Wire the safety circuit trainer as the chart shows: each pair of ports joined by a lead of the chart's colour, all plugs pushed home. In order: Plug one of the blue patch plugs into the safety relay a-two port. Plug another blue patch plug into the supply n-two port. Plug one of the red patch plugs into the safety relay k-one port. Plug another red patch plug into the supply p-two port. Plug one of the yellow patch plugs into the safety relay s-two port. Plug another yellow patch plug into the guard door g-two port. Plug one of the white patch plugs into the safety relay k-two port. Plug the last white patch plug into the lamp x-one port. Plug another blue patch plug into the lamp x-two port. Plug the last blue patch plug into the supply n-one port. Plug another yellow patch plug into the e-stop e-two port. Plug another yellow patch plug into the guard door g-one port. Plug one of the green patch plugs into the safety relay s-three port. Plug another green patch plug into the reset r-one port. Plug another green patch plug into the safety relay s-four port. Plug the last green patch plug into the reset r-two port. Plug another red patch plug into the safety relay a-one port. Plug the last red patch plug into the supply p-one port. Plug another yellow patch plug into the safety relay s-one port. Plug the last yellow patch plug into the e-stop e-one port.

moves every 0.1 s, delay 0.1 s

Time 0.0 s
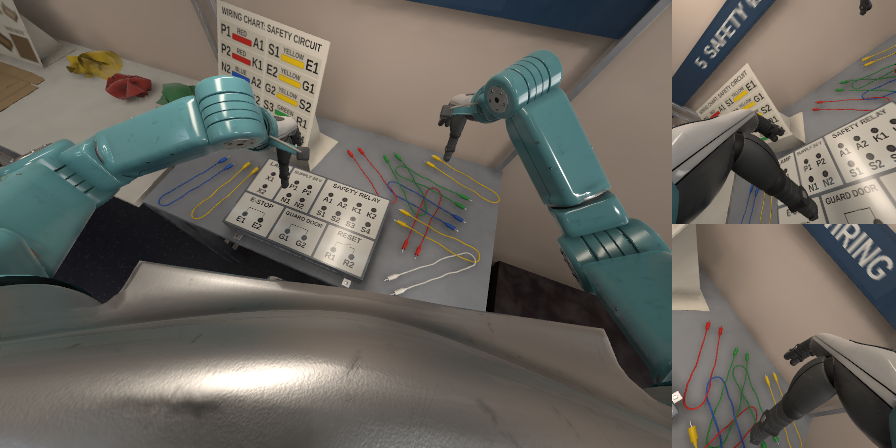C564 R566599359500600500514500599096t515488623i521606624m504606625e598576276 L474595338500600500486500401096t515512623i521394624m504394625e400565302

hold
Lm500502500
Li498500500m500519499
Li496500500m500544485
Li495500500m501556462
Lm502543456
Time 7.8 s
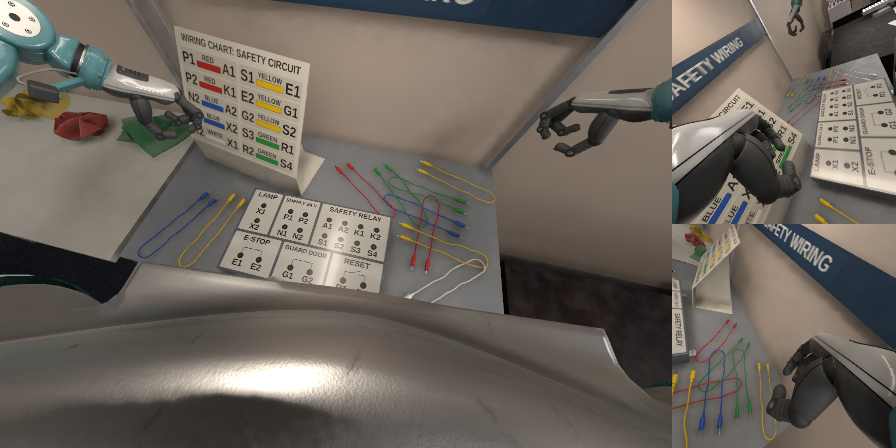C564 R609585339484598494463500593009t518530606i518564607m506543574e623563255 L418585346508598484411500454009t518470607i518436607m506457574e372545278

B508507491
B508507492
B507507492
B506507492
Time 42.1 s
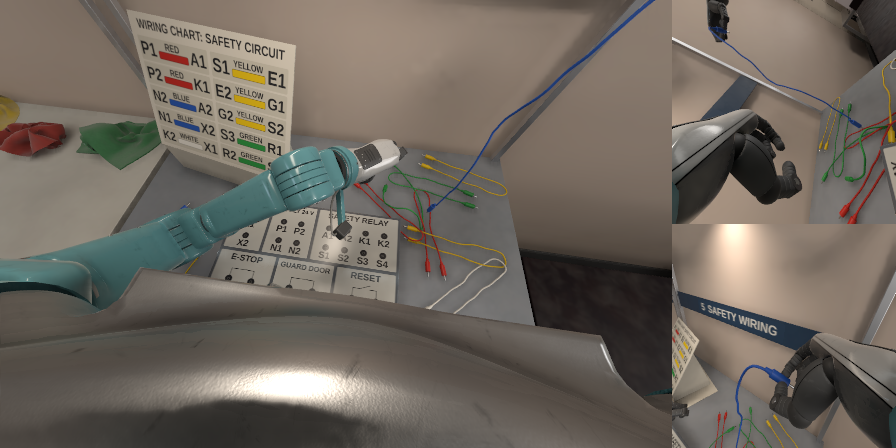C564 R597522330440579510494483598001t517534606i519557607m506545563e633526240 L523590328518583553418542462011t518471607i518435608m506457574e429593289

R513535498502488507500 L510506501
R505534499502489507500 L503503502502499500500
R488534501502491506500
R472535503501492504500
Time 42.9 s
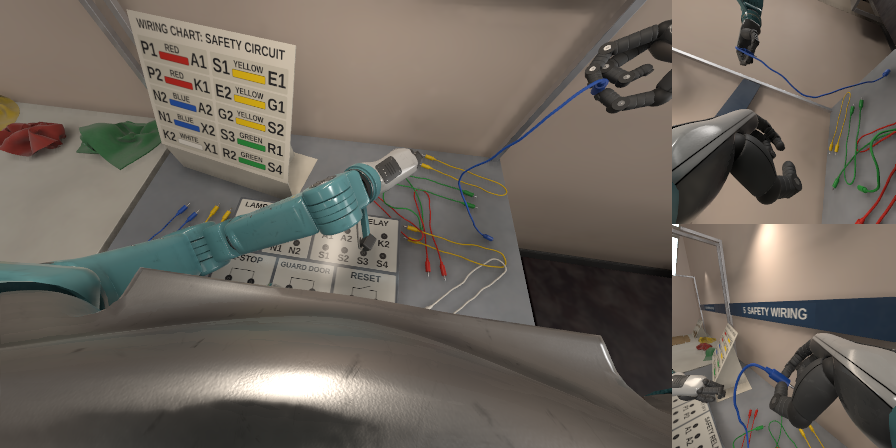C564 R588552330425566494470474592001t517534606i519557607m506545563e633536240 L529592329516578561420546462011t518471607i518435608m506457574e435596286

R460538503501492505500
R460539503500492505500e492525521
R460538503500492505500e489533521
R460538504500492505500e485539521
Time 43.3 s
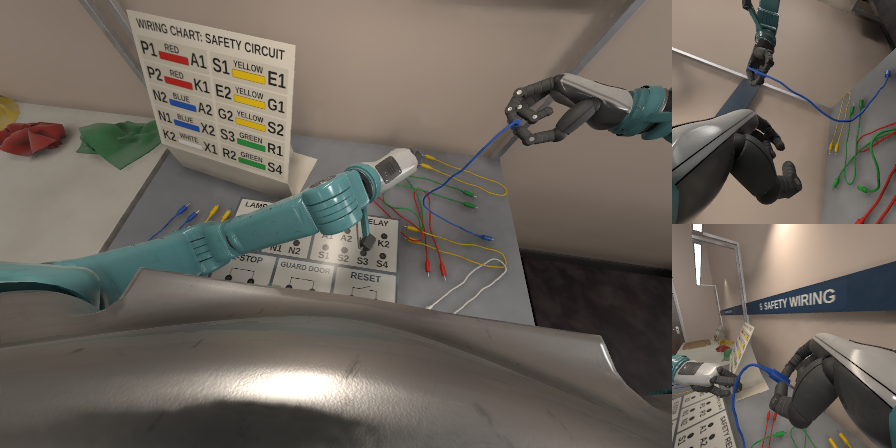C564 R570569331422561486461471587001t517534606i519557607m506545563e631543248 L529592329516578561420546462011t518471607i518435608m506457574e435596286

R460539503500492505500e480542521
R460539503500492505500e476544520
R461539503500492505500
R461539503500492505500
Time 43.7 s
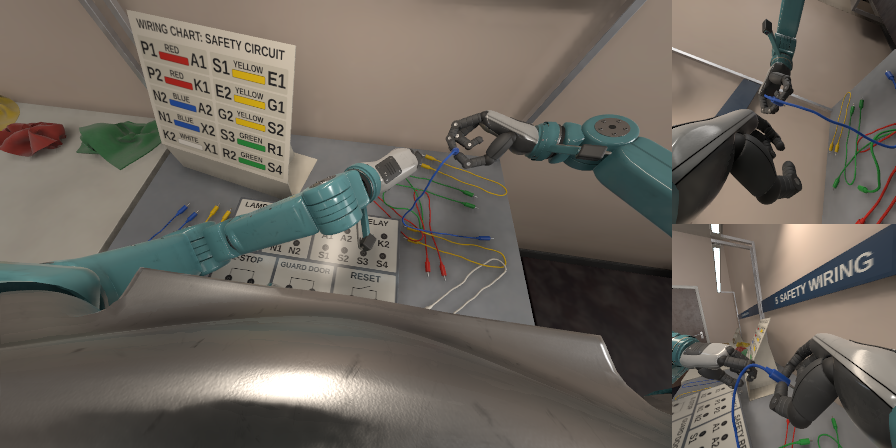C564 R553585332420554476453467582001t517534606i519557607m506545563e623560257 L529592329516578561420546462011t518471607i518435608m506457574e435596286

R460538504500492505500
R461537503500492504500e463532520
R469529502500494503500e468524515
R480519501500496502500
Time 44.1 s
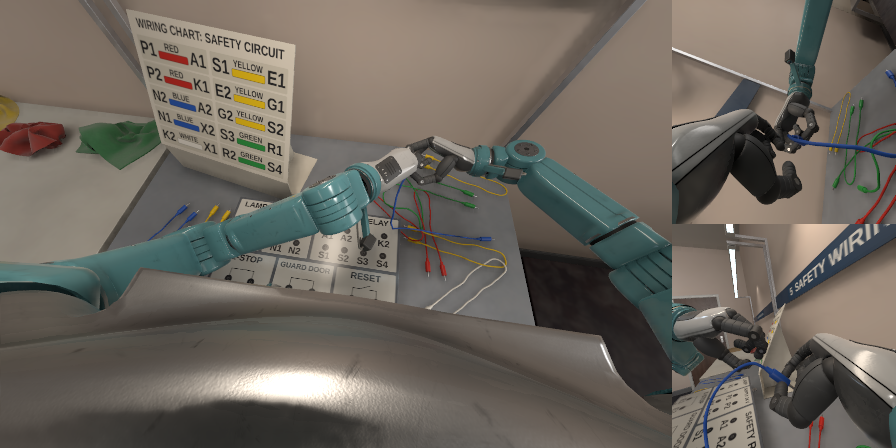C564 R536601333419548466446464576001t517534606i519557607m506545563e609574266 L529592329516578561420546462011t518471607i518435608m506457574e435596286

R490509501500498501500
R496504501
hold
hold
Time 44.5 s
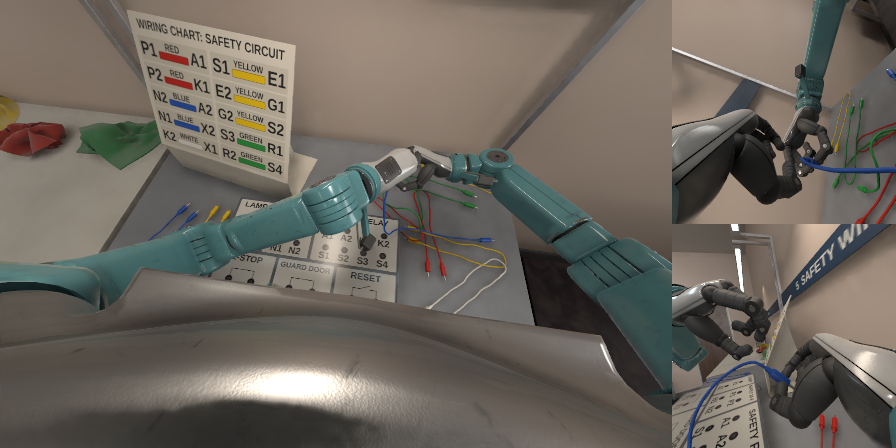C564 R530607333420546462444463574001t517534606i519557607m506545563e602578269 L529592329516578561420546462011t518471607i518435608m506457574e435596286

hold
L501504502501501499500
L501509503503501498500
L501513503504501497500
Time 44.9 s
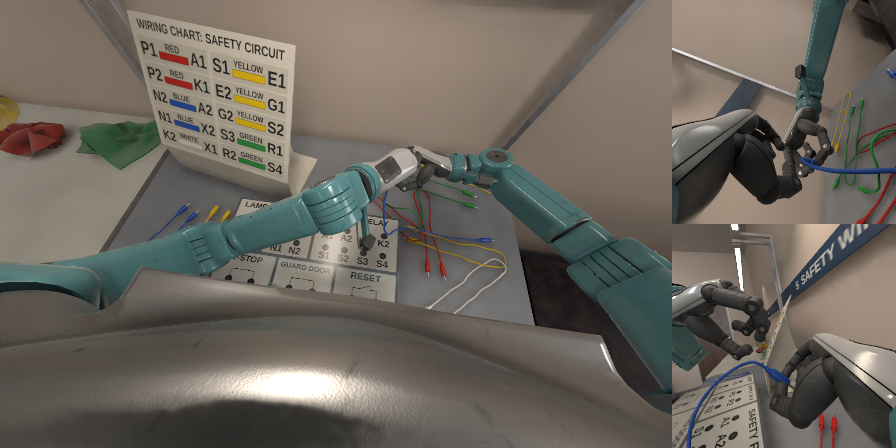C564 R530607333420546463444463574001t517534606i519557607m506545563e602578269 L529593329517577561420547463011t518471607i518435608m506457574e435596286

L502514502504502497500
L502513502503502497500
L501512502502501498500
L501510502
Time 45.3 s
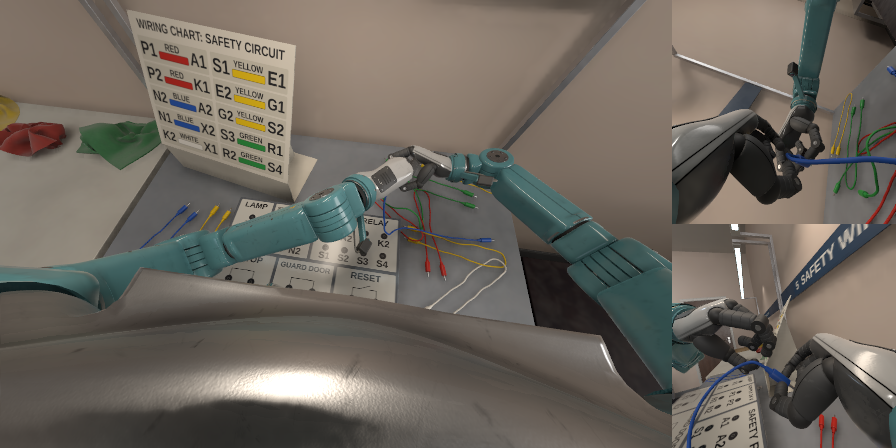C564 R530607333420546463444463574001t517534606i519557607m506545563e602578269 L530598330521573565421552467011t518471607i518435608m506457574e431598282

L501507502
L501504502
hold
L500500500
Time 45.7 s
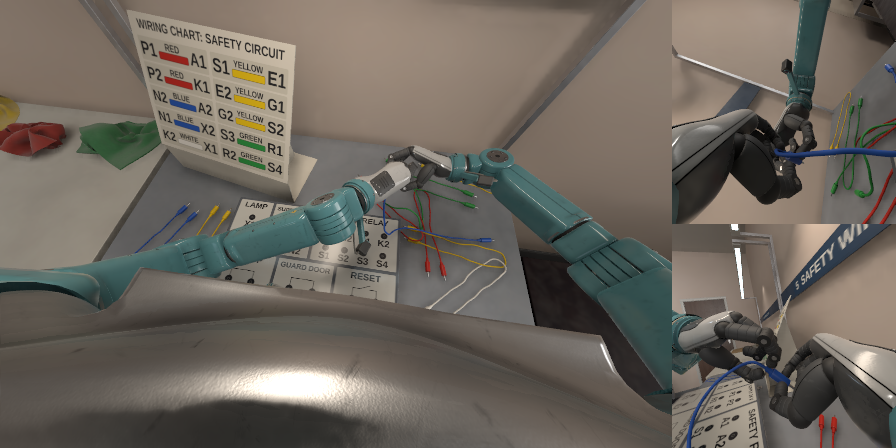C564 R530607333420546463444463574001t517534606i519557607m506545563e602578269 L530601331522572565421553468011t518471607i518435608m506457574e431598281

hold
Lt500497500i500503500
Lt500495500i500505500
hold
Li501505500
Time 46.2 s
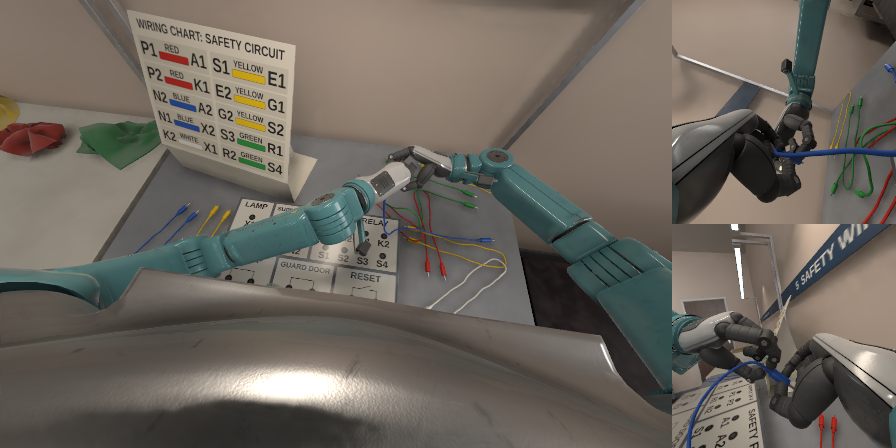C564 R530607333420546463444463574001t517534606i519557607m506545563e602578269 L530601331522572565421553468007t518469607i518437608m506457574e431599281

Li501505500
Lt500499500i501505500
Lt500498500i500505500
Lt500497500i500499500
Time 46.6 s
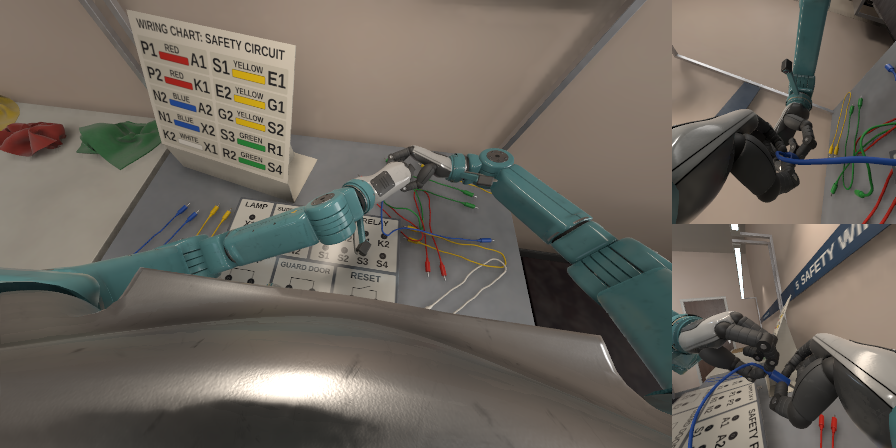C564 R530607333420546463444463574001t517534606i519557607m506545563e602578269 L530601331522572565421553468001t518466607i519443608m506457574e431599281

Lt500497500
Lt500497500
Lt500497500
Lt500496500
